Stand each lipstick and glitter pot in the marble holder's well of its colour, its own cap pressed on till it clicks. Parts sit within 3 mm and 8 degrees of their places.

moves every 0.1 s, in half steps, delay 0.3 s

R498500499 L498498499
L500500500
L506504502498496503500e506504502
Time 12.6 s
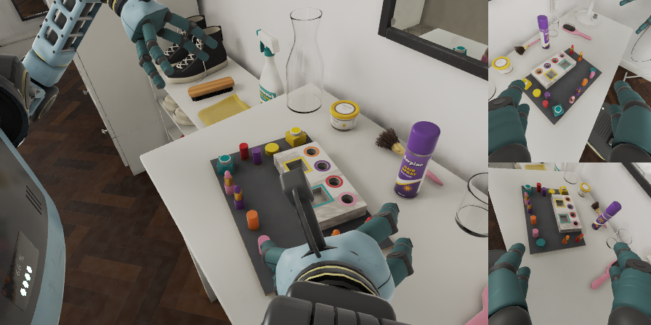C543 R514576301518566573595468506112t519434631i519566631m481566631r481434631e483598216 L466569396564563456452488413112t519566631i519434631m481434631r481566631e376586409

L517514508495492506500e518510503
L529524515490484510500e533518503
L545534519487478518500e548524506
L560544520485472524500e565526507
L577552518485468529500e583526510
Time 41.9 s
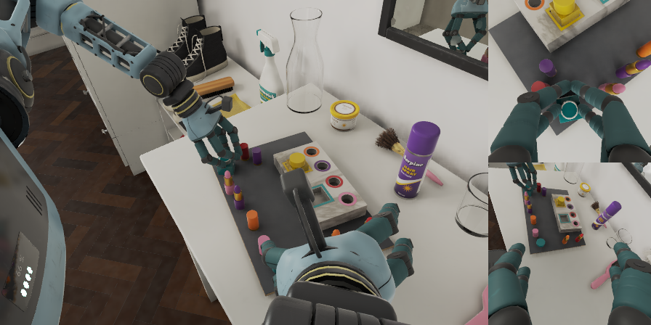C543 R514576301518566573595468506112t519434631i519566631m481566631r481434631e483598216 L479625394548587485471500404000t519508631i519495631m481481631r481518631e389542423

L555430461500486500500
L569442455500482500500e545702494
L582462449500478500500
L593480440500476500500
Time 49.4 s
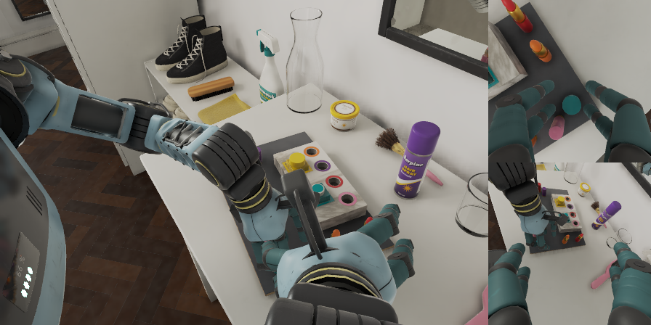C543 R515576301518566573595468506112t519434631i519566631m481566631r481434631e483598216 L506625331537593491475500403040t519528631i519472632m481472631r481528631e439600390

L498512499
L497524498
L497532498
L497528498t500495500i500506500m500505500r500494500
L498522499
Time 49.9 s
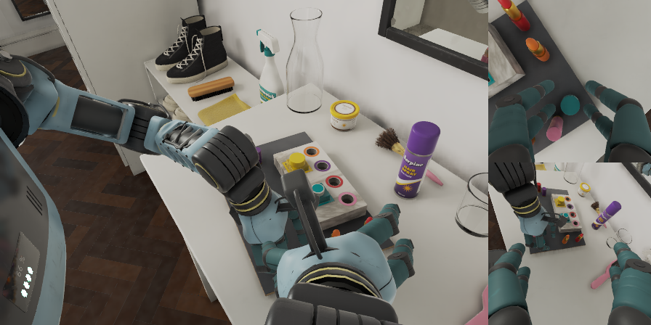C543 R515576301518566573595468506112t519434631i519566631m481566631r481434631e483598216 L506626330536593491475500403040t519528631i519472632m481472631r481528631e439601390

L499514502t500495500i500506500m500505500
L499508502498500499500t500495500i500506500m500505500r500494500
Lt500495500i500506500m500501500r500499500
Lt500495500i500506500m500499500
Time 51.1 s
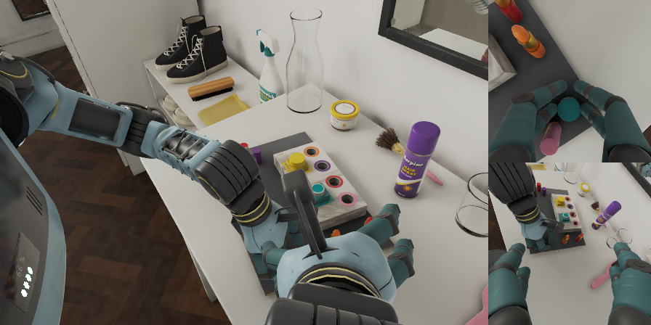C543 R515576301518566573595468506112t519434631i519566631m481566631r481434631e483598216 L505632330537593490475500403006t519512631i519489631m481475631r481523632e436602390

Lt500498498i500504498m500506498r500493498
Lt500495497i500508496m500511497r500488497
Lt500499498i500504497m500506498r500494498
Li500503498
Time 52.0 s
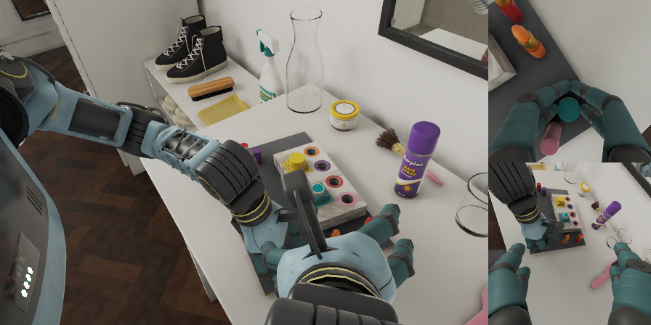C543 R515576301518566573595468506112t519434631i519566631m481566631r481434631e483598216 L505631330537593490475500403000t519507630i519494630m481476631r481522631e436602390

L545422577500486500500
L552436590500484500500
L556458595500482500500e514466528
L557478596501482498500
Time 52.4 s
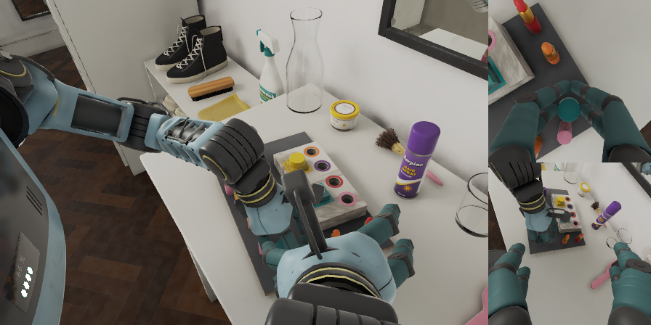C543 R515576301518566573595468506112t519434631i519566631m481566631r481434631e483598216 L509624335537593491478499402000t519507630i519494630m481476631r481522631e439600392

L554492591501484498500
L548500582501486498500
L537506563501488498500
L523510545
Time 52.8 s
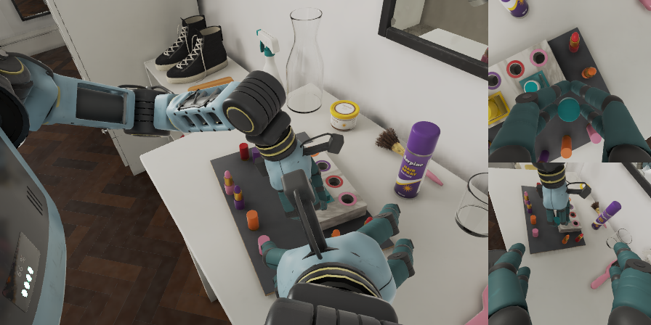C543 R515576301518566573595468506112t519434631i519566631m481566631r481434631e483598216 L518615350537593495488499401000t519507630i519494630m481476631r481522631e441594396

L512510527501494498500
hold
hold
hold
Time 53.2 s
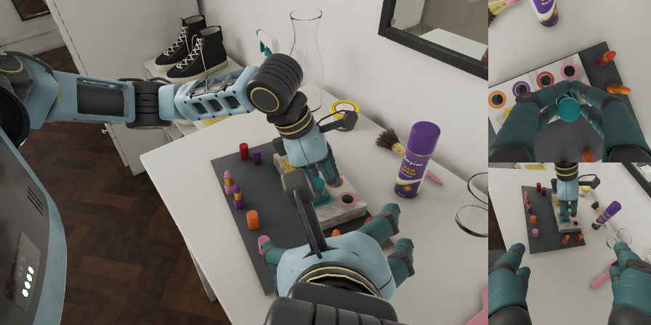C543 R515576301518566573595468506112t519434631i519566631m481566631r481434631e483598216 L525616362538593497495499400000t519507630i519494630m481476631r481522631e441592398

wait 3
L498500499
L500504497
L500508497
L500510497
L498510499
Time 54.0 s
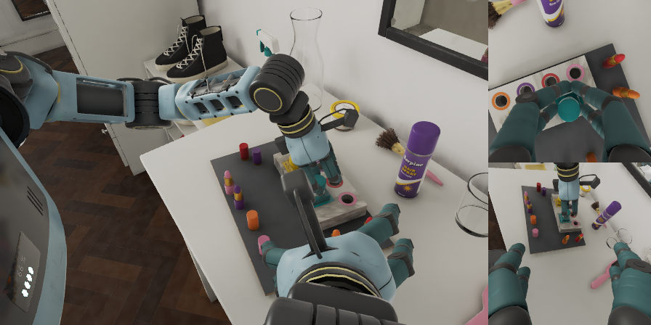C543 R515576301518566573595468506112t519434631i519566631m481566631r481434631e483598216 L526617364538592498496500400000t519507630i519494630m481476631r481522631e441592398

L497510500
L497510500
L497510500
L498508499
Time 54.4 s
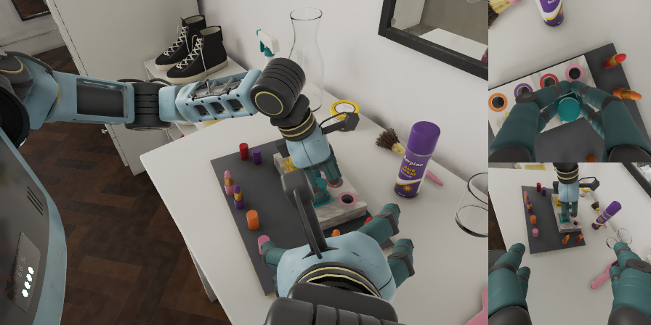C543 R515576301518566573595468506112t519434631i519566631m481566631r481434631e483598216 L526619363538592498496500400000t519507630i519494630m481476631r481522631e441593398

hold
L498502499
hold
hold
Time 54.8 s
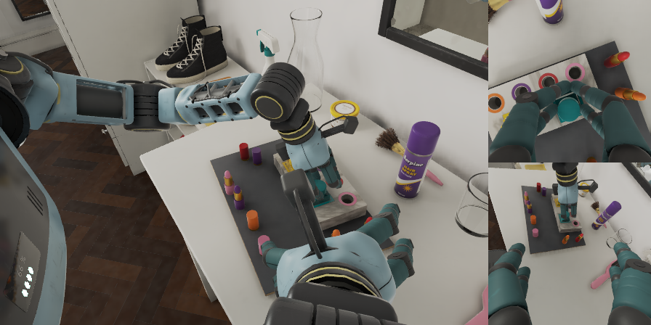C543 R515576301518566573595468506112t519434631i519566631m481566631r481434631e483598216 L526620364538592498496500400000t519507630i519494630m481476631r481522631e440593397

L497498500i500502499
L497496500t500503500i500497500m500504499r500497499
L497494500t500512501i500487501m500499500r500502500
L497492500t500518501i500480501m500497500r500505500
L497486500t500516500i500482500m500496500r500505500
L497480500t500510500i500488500r500504500
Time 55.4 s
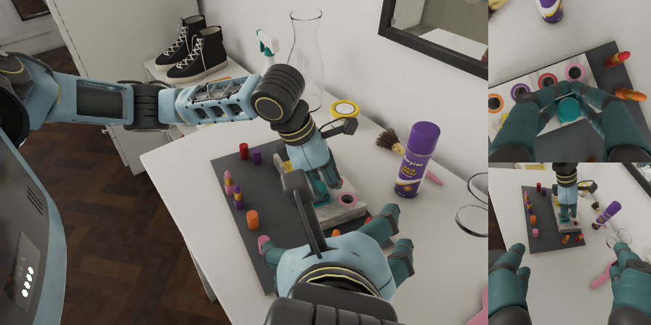C543 R515576301518566573595468506112t519434631i519566631m481566631r481434631e483598216 L526621363538592498496500400000t519508630i519493630m481476631r481522631e440593397

L497478500
L497478500t500495500i500505500m500504500r500495500
L499482502t500495500i500505500r500495500
L500486500t500495500i500505500
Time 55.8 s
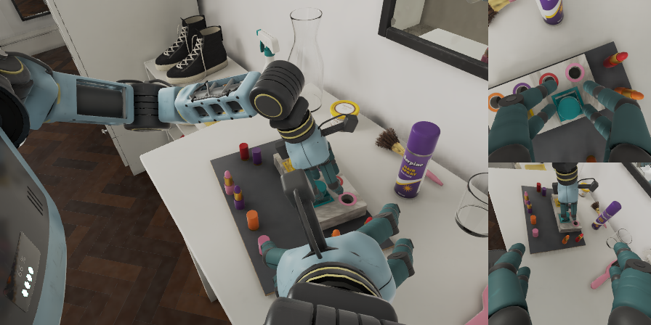C543 R514576301518566573595468506112t519434631i519566631m481566631r481434631e483598216 L526619364538592498496500400035t519526631i519475631m481473631r481527631e440593398

Lt500495500i500505500m500504500r500495500
Lt500495500i500505500m500504500
L497498500t500495500i500505500m500504500r500495500
Lt500495500i500505500m500504500r500496500
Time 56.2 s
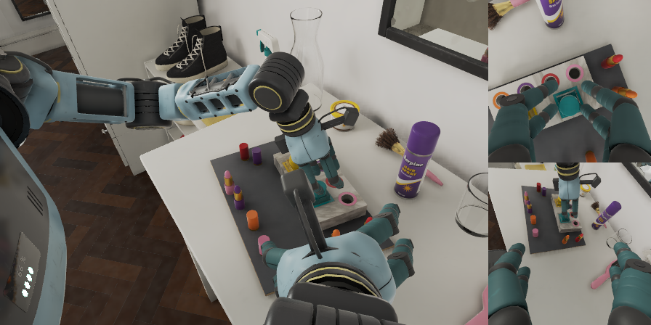C543 R515576301518566573595468506112t519434631i519566631m481566631r481434631e483598216 L526616364538592498496500400028t519522631i519478631m481476631r481523631e441592398

L497500500t500495500i500505500m500504500r500496500
L497502500t500495500i500505500m500504500r500496500
L497504500t500495500i500505500m500504500r500496500
L497504500t500495500i500505500m500504500r500496500
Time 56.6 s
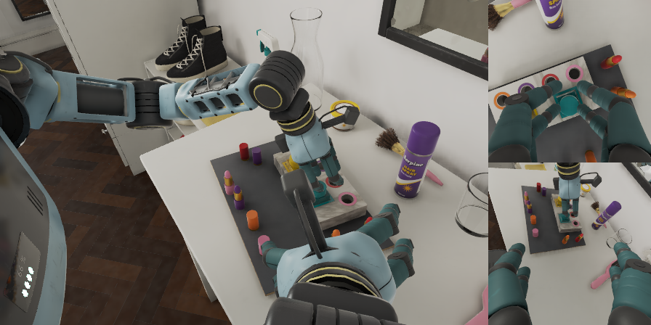C543 R515576301518566573595468506112t519434631i519566631m481566631r481434631e483598216 L526615364538592498496500400017t519516631i519483631m481480631r481518631e442592398

L498504499t500495500i500505500m500504500r500496500
L498504499t500495500i500505500m500501500r500496500
L498506499t500496500i500505500m500498500r500496500
L497508500t500497500i500504500r500496500
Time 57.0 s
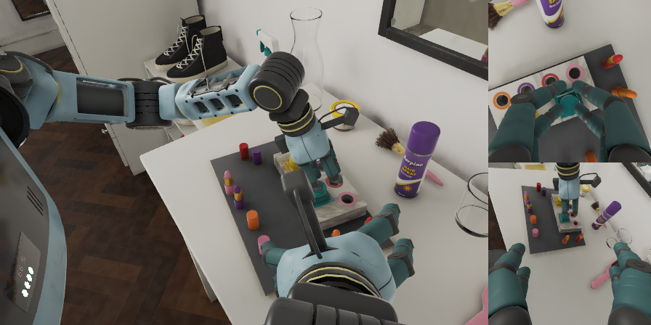C543 R515576301518566573595468506112t519434631i519566631m481566631r481434631e483598216 L526616364538592498496500400005t519510631i519489631m481485631r481514631e441592398

L499512502r500496500
L500514500i500502499m500501500r500499500
L500518500t500495498i500507497m500506499r500496498
L502524501
